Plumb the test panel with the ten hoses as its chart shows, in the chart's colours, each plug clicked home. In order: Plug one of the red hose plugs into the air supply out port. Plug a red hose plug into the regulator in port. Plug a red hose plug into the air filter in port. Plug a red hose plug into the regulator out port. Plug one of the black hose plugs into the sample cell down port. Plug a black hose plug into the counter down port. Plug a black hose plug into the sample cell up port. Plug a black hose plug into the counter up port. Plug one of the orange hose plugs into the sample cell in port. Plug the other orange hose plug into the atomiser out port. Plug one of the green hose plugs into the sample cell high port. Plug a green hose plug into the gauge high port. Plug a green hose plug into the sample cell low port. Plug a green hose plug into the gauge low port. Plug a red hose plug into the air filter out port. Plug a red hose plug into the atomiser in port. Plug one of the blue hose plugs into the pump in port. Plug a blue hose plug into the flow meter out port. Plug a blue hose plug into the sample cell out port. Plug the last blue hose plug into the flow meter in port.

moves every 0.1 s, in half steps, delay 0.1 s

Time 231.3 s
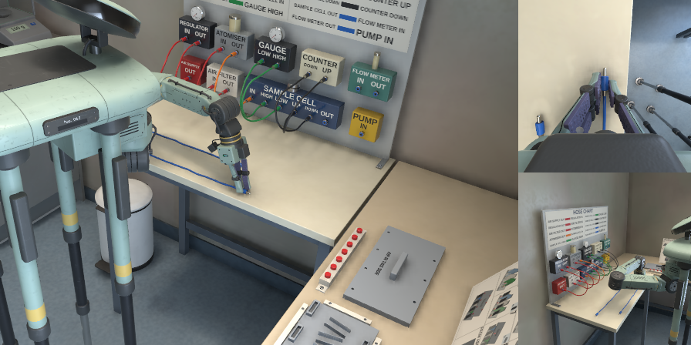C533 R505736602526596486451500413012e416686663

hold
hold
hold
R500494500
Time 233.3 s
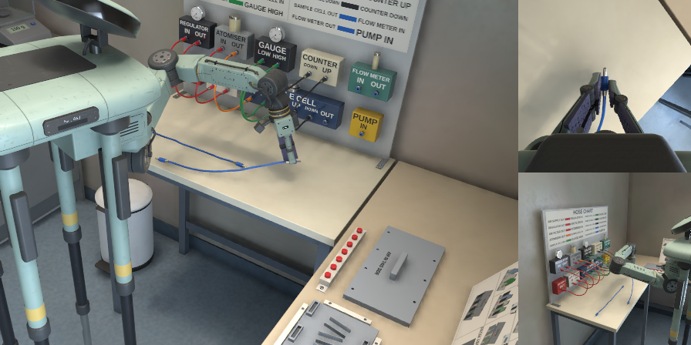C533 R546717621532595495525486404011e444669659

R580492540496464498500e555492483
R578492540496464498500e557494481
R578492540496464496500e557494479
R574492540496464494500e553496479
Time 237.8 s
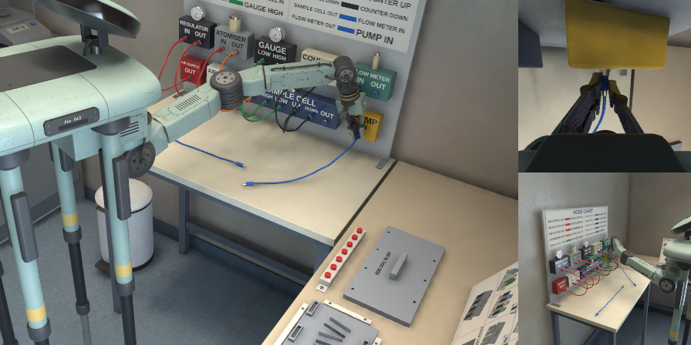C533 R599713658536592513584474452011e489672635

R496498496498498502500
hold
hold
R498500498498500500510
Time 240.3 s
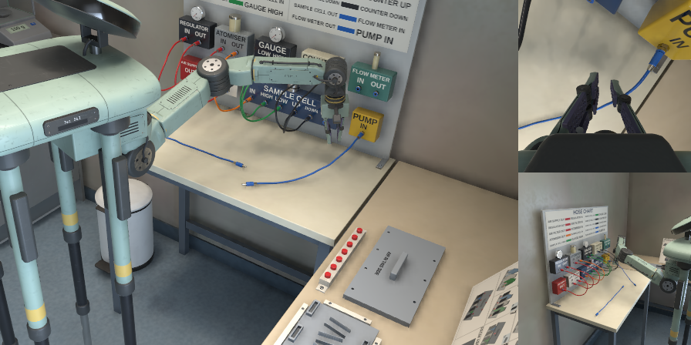C533 R577712648515597520599485499019e479665641

hold
hold
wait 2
B499497500
B498491500
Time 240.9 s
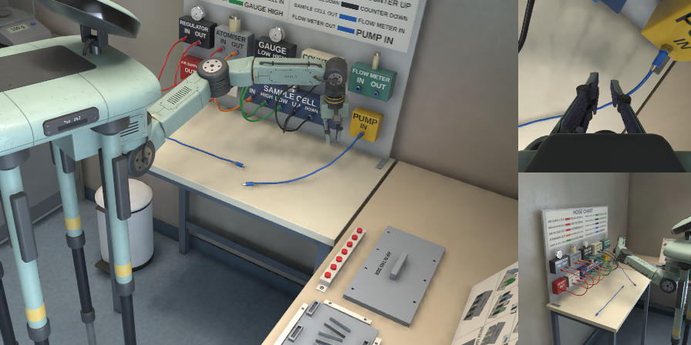C533 R577712648513597520599486500019e479666641

R500500498 B498484500
B497478500
B496472500
B495468499
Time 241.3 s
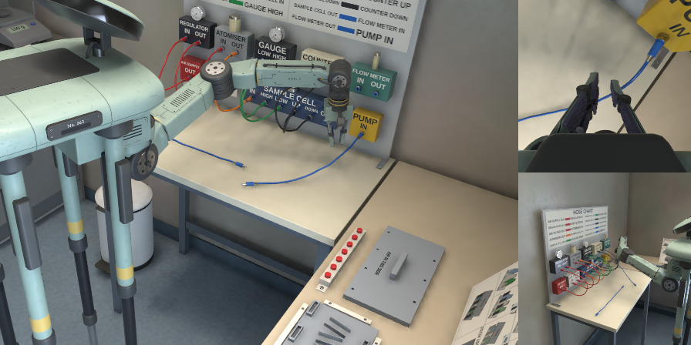C533 R580712643513597520599486500019e483666636

B494465499
B493462500
B493460500
B494459500
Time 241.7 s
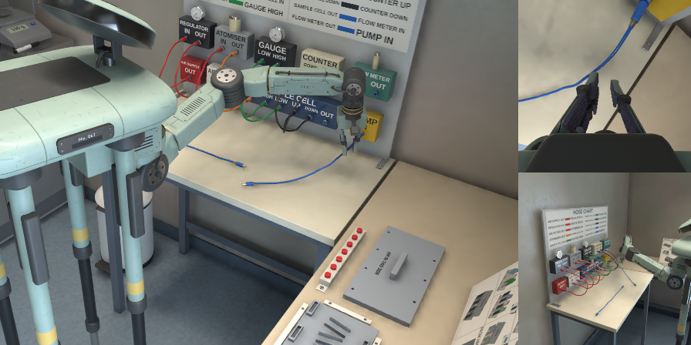C533 R591712628513597520599486500019e494666619

B494460500
B494462499
B494464499
B495469500
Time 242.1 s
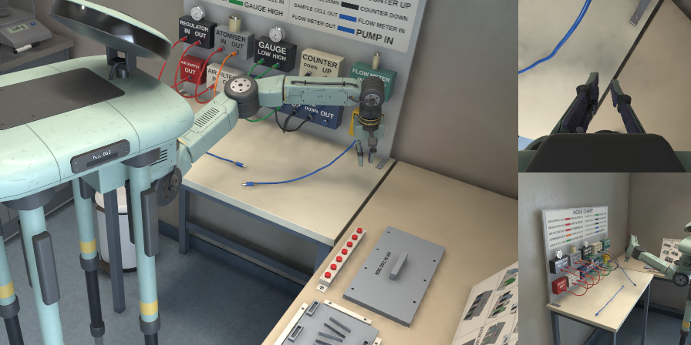C533 R601712613513597520599486499019e505666605

B496473500
B496478500
B497484500
B498490500
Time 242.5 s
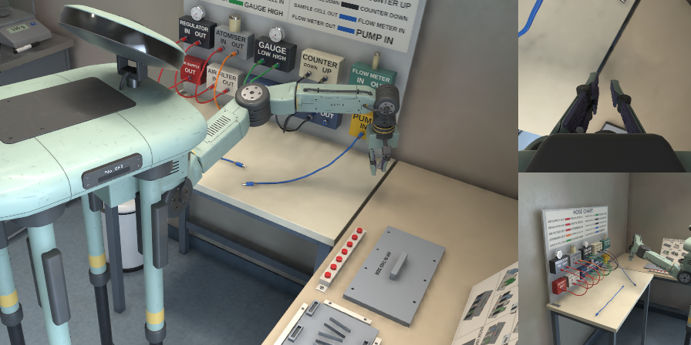C533 R607712604513597520599486499019e510666598

hold
hold
hold
R490502503500496502500
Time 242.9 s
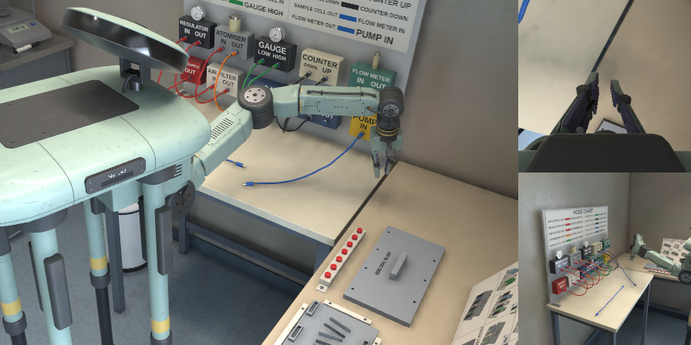C533 R609712602513597520599486499019e511666596

R478502503500492502500
R458504508500484504500
R439506513498476508500
R423510516497470510500e457488524
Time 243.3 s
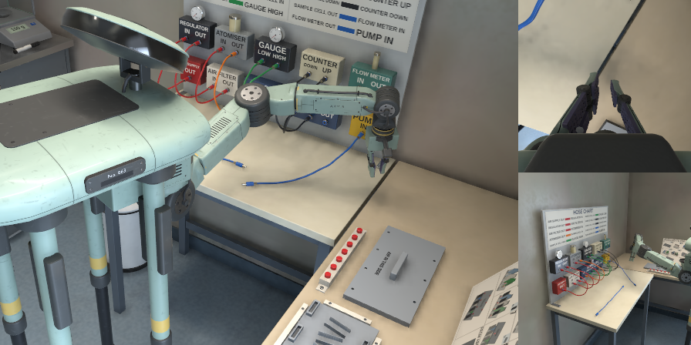C533 R604713603510597521599488506019e508665598

R413510518497464510500e449488527
R411510521497464510500e447488525
R409510521495464512500e445490523
R409512519493464512500e445492523
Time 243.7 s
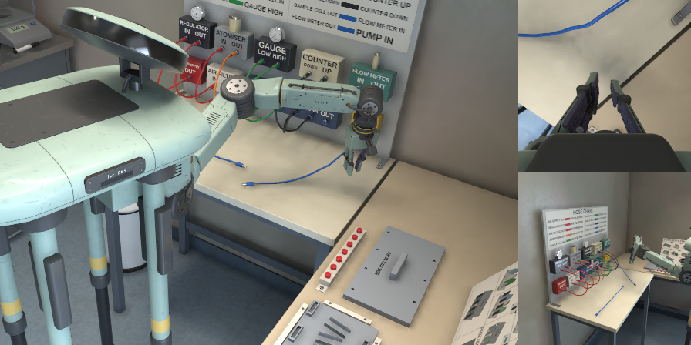C533 R586715607499598520595495531019e497663604

R407510519493462512500
R411510519493464510500
R409510519493462510500
R409510519492462508500e435496515
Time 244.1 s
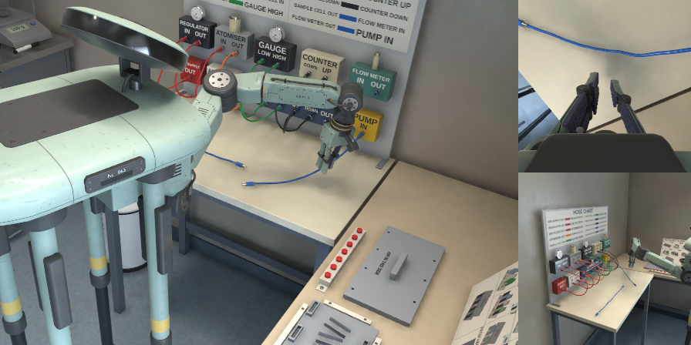C533 R566717611487598513583504555019e484662609

R409510519490462508500e432492511
R411510519490464508500
R411510519490464508500
R413510516490464506500
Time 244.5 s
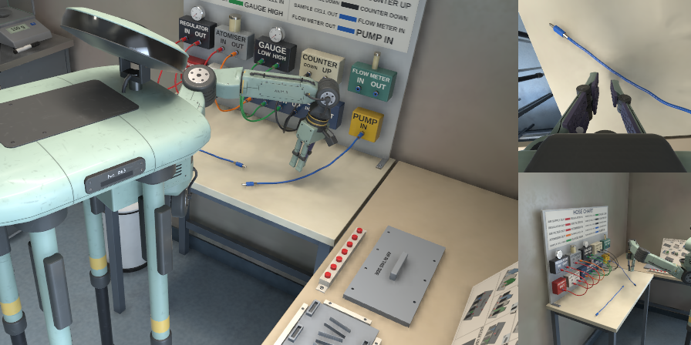C533 R546719615479598502564512576019e469661612

R411510519490464506500
R413510518488464505500e424500498
R411512519488462505500e422502494
R411510517488464505500e419506492
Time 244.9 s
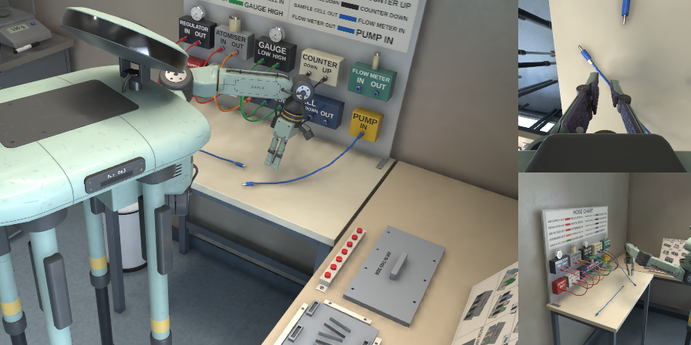C533 R527722619477597489541520589019e452662613

R413510516488464503500e421506488
R423510514490464503500e429506486
R434508509492464504500
R466504498496466508500
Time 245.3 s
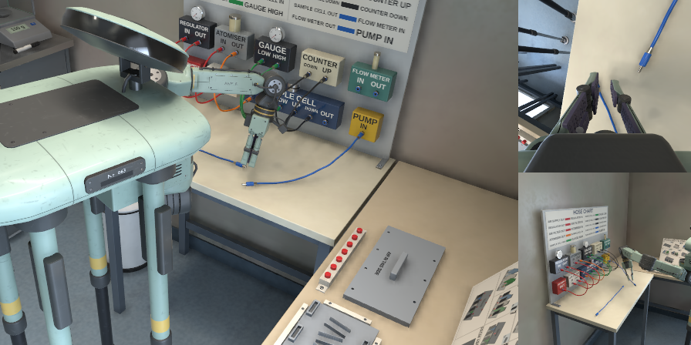C533 R508724622480595475515529595019e435663610

R499502486501468512500
R531500476505474514500e536470498
R547500474505478514500e565426483
R539498478503484512500e565418475
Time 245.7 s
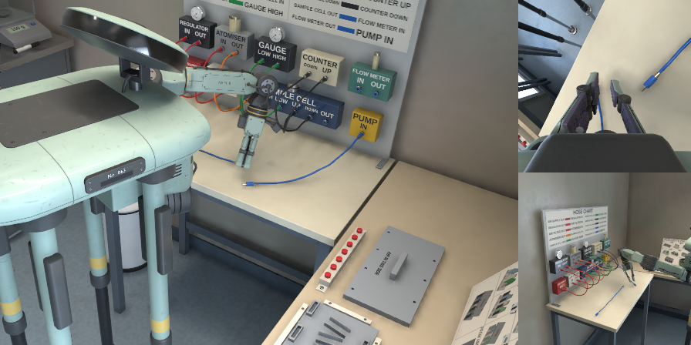C533 R507725619480593470490529595019e434660608

R525496489502490508500e547442478
Re521474487
R502500500
hold
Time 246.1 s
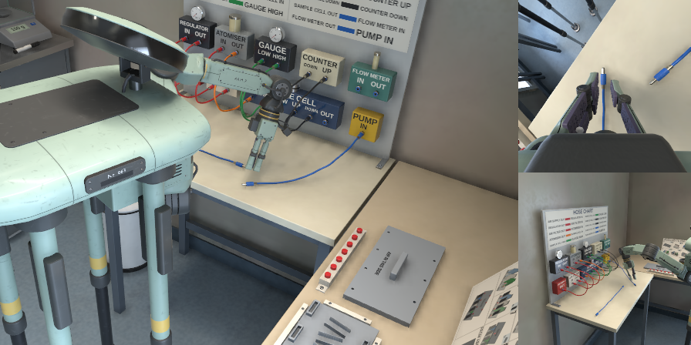C533 R513724616476592469480526594019e445648604

hold
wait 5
R502500498
hold
hold
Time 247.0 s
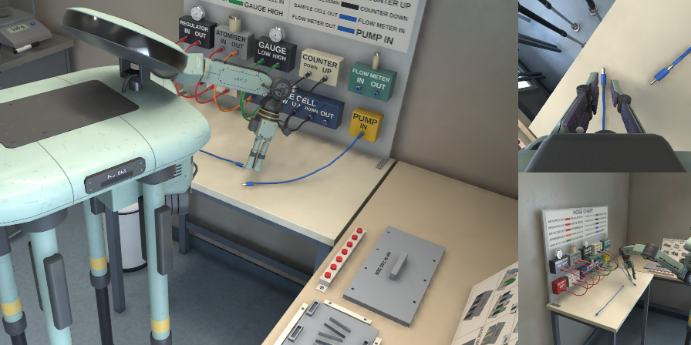C533 R513724616476592469480526594019e445648604

hold
R500508494500502500500
R501516488502506500500
R501526484502510500500
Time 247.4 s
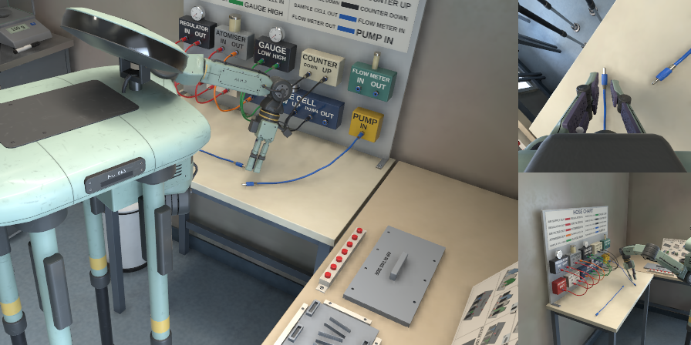C533 R513726615476592470481526595019e445648604

R501532482502514500500
R501532486500510498500
R501528490500506498500
R500522496
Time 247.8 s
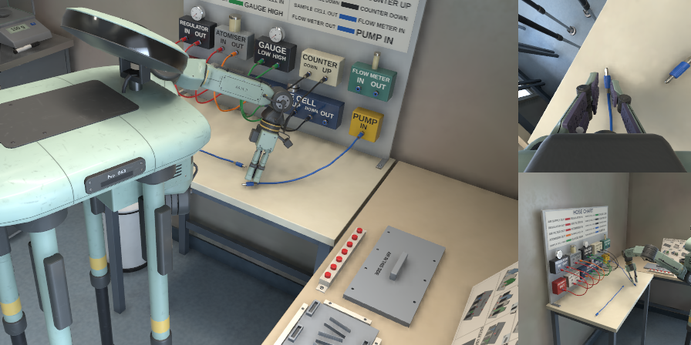C533 R513732612475593472489525596019e445650606

R502518498
R502514500
R500510502500500500480
R498506502
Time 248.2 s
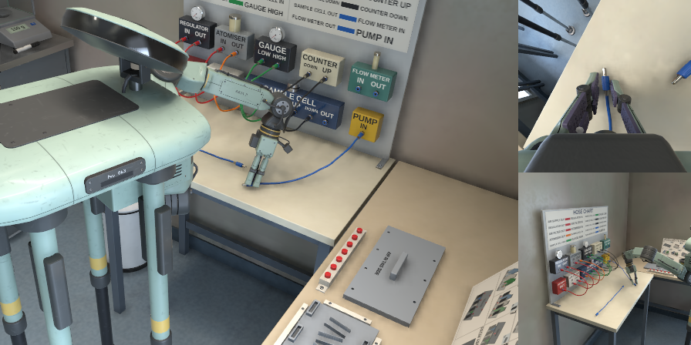C533 R513736612474593473490525596019e446652607

R500504500
hold
hold
hold
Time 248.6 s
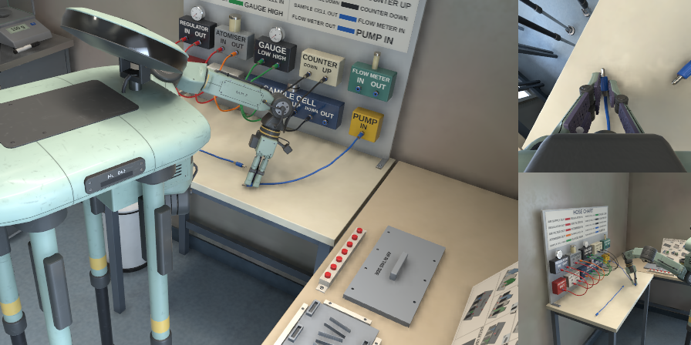C533 R513736612474593473490525596012e446652607

hold
R500494500
R498486500
R496470504500502498500e488500499
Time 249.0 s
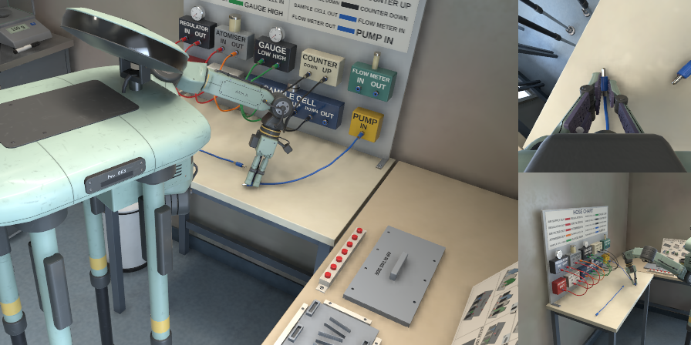C533 R513735612474593473490525596012e446652607

R493456510500504496500e476510501
R485446521500510492500e460522504
R476438533497516488500e452522500
R470442540497518484500
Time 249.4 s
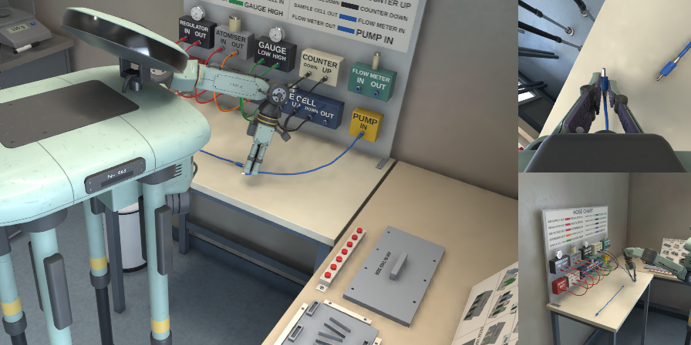C533 R511725615478594474496526597011e440654607

R472452539497518484500
R478466531497516488500
R485480519498510492500
R494492508
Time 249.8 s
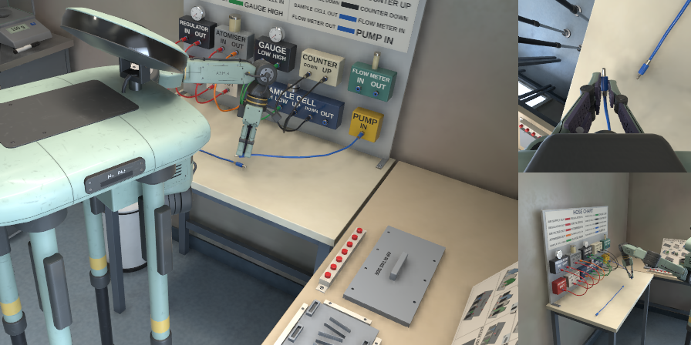C533 R505716622485595474511528596011e431656605

hold
hold
R500500500
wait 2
R500500502
hold
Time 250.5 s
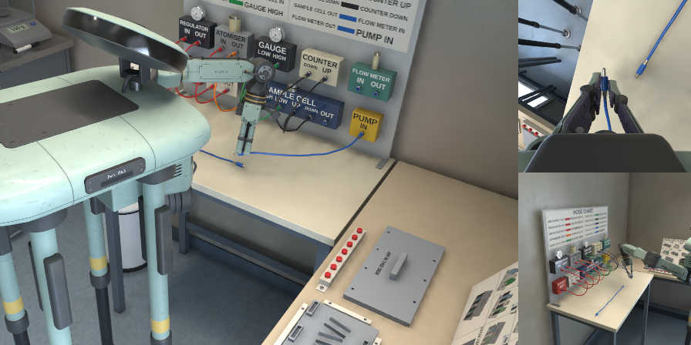C533 R505715623485595474512528595011e430656605

hold
hold
B503500500
B513503500
B521505500
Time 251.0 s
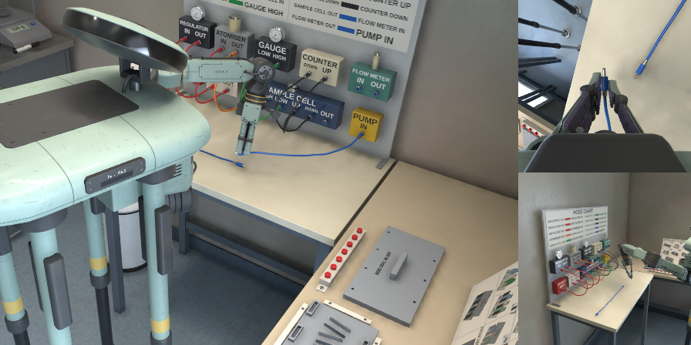C533 R505715623485595474512528595011e431656605

B521506500
hold
hold
hold
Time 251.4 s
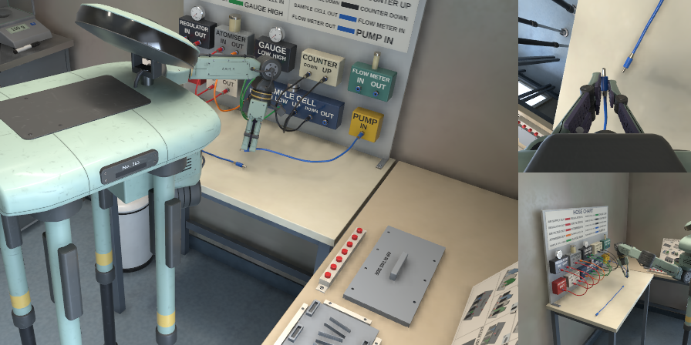C533 R510716631485595474512528595011e435656612

hold
hold
hold
hold
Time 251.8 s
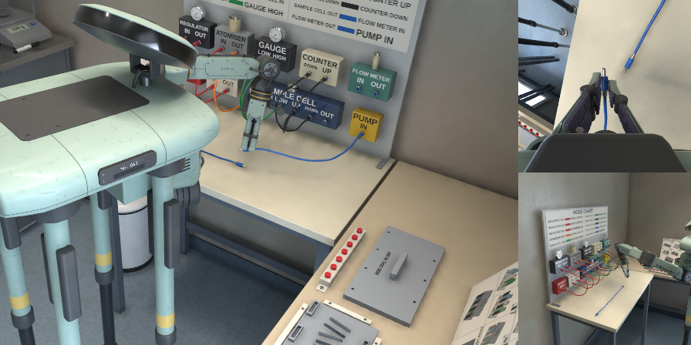C533 R509715630485595474512528595011e434656612

R506498500502504500500
R514494499504508500500
R526488499508516498500
R536484498512522497500
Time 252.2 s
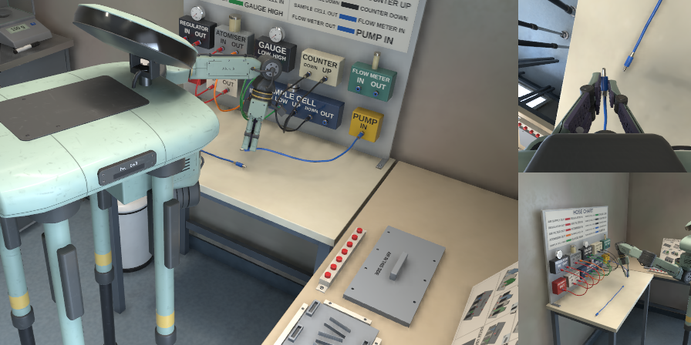C533 R510715630484596476515526595011e436655612

R546482498516528497500
R552478497518532495500e533512514
R554476497518534491500e531516516
R554478497516532491500
